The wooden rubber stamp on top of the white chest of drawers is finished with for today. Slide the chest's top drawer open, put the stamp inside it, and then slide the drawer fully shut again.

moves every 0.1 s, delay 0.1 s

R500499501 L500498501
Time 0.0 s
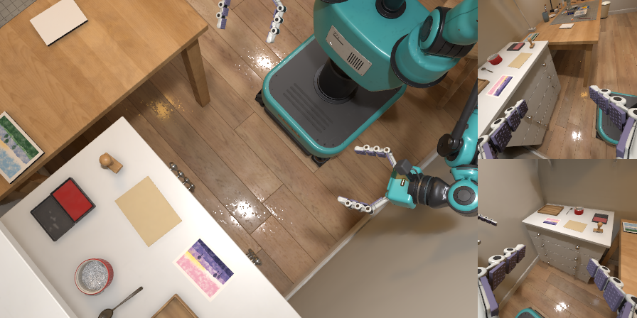C580 R503716360476549416413528541116e612657456 L565738283424559528536503593116e628648352

R495500498501500500500 L498502498501498499500
R487503494502500500500 L494507492502495499500
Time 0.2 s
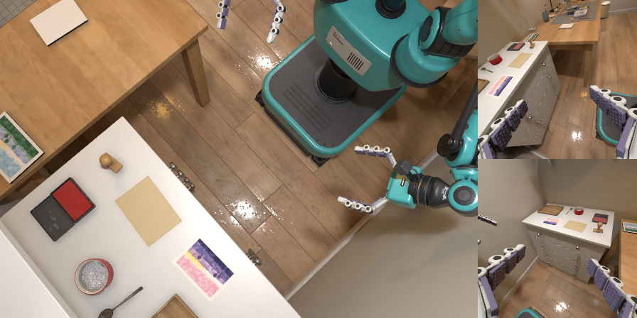C580 R503716360476549417413528542116e611657456 L565739283424559527536503593116e628648352

R473507486504500501500 L487515483504490497500
R458511478506499501500 L481522474506485496500
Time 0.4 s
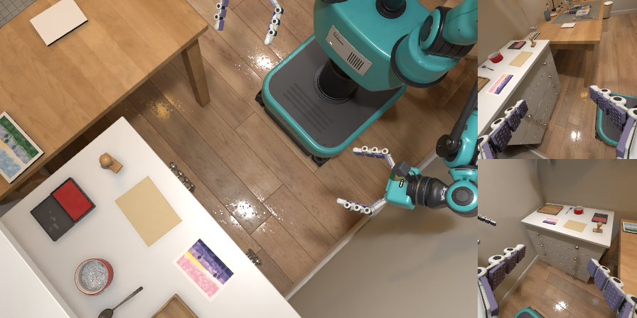C580 R498718357476551418413526542116e607654454 L562742280424560524530500595116e628649350

R447514472508499501500 L477528468507481494500
R440516468510499501460 L474531465508479494460
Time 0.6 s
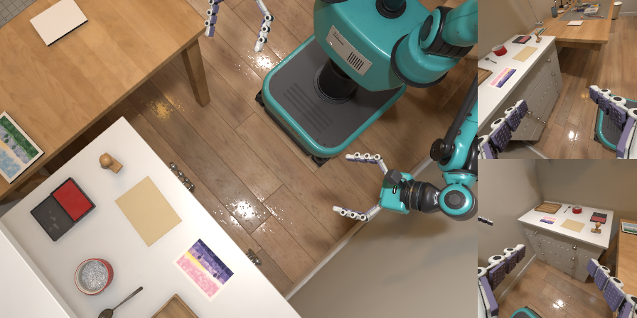C580 R492719354476554419413525542116e595650450 L560745275423561520523496597116e626650345

R438517467511500502460 L474532464508479494460
R437517467511500502460 L474532464508478494460
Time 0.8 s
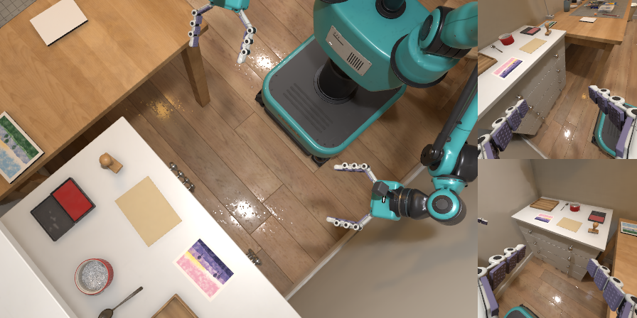C580 R482722348476558422412521543103e583647444 L555751269423563514511490599098e624652340

R436517467510500502471 L474532464508478493467
R436517467510500502500 L474532463508478493500
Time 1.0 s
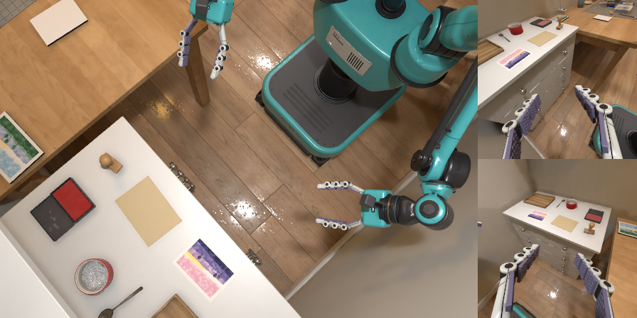C580 R469726341476563427412517544074e571646438 L550758262425565507495484599066e622654336

R436517467510500502500 L474532463508478493500
R436517466511500502500 L474532463508478493500
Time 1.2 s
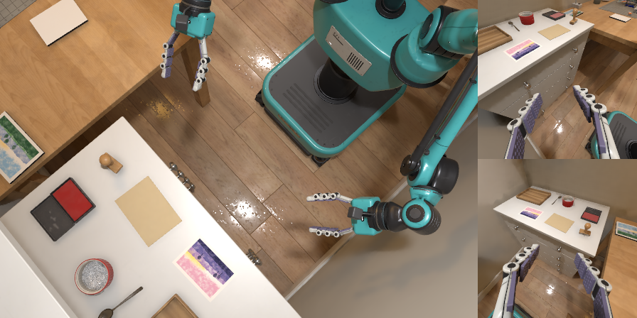C580 R461729337475566429412515545074e561647431 L547762257426567503486481597066e619657331

R436517466511499502500 L474532464508478494500
R437517466510499502500 L474533465508478494500
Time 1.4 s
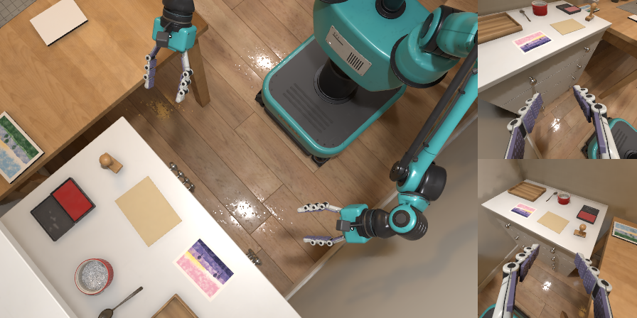C580 R451732331475570433411511545074e551649425 L543767251429570497474477594066e615660327

R437518466510500502500 L474534466508478494500
R438519466510500502500 L473535467508478493500
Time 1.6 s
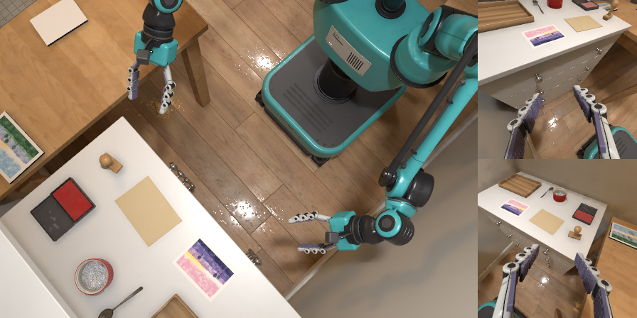C580 R441735325475574437411508545074e541654419 L538773245432573493462473589066e612664323

R441523465510500502500 L472536470508478493500
R445529464510500502500 L471537473508478493500
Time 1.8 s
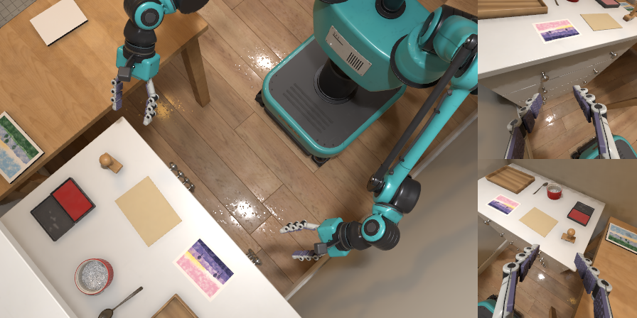C580 R431739319475577442411504545074e532660412 L534779240436576488451471582066e608668319

R454533465508500502500 L471537478506482494500
R464534468 L473535482504488496500
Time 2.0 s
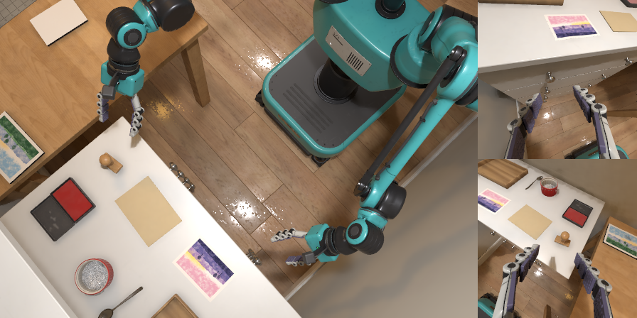C580 R421746311474581447411501545074e524667406 L528787235441579484439469573066e603672316

R476529475 L478529487
R485522482 L483522492
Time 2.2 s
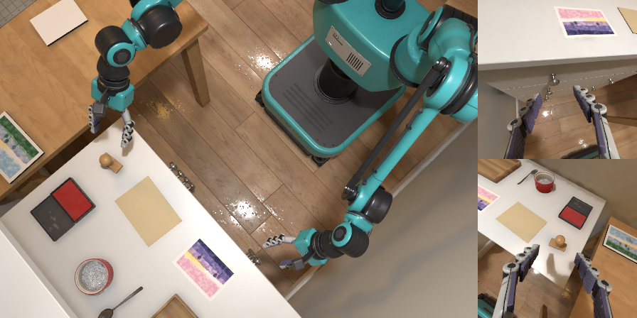C580 R417750308474581447411500545074e519673401 L525791233442580483437469571066e600677313

R492513489 L490513496500499500500
L495506499
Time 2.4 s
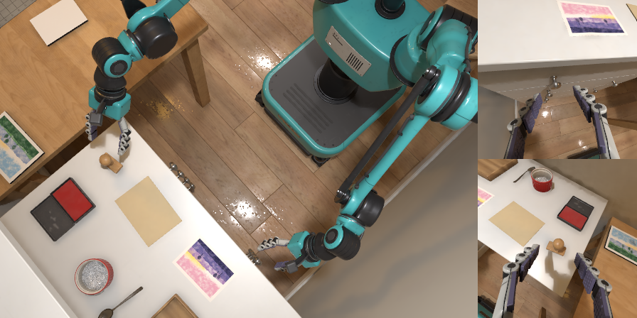C580 R416753305474581447411500545074e517677399 L523794232442580483436469571066e598680311

hold
R500499501
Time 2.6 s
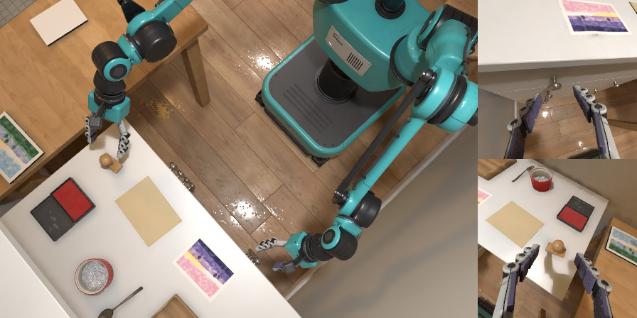C580 R415754305473581447411500545074e517677399 L522795232442580483436469570066e597681311

hold
hold
hold
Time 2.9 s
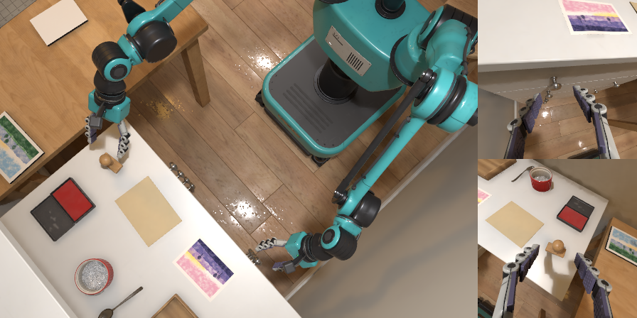C580 R415754305473581447411500545074e517677399 L522795232442580483436469570066e597681311

hold
R501497501 L501497501
R501496501 L501496501
hold
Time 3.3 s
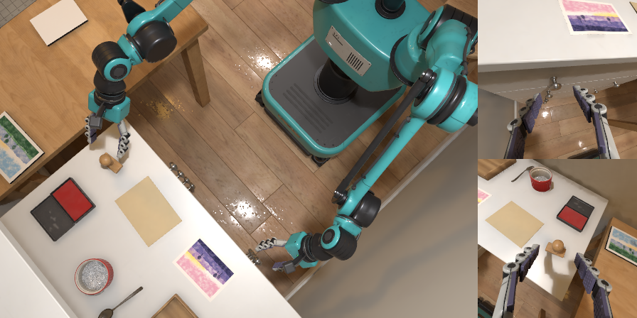C580 R415754305473581447411500545074e517677399 L522795232442580483436469570066e597680311

hold
hold
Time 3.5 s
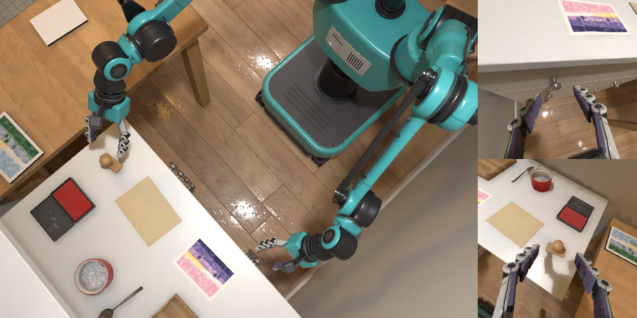C580 R415754305473581447411500545074e517677399 L522795232442580483436469570066e598680311

hold
L495506499
L490514496
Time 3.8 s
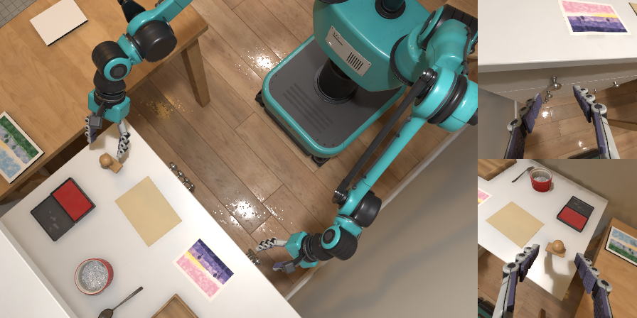C580 R416753305473581447411500545074e517677399 L522795232442580483436469570066e597681311

L483523493
L480528492
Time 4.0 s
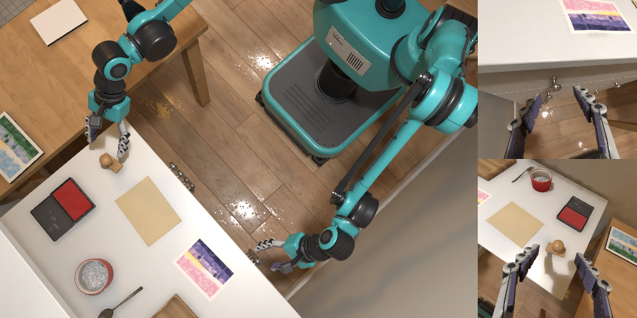C580 R416753305473581447411500545074e517677399 L520799231442580483436469570066e596684309

L482526493
L486520494499500500500
